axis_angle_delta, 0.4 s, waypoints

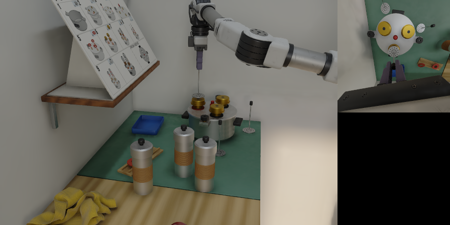R 818 -186 284, 1 -1 -100, -33 94 -2, 11. Base. Camera 466 1092 633, 33 -86 -38, -94 -35 -1

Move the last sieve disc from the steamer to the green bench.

position: -0.7 4.4 1.8; gripper: 0.0
base: 0.0 0.0 0.0
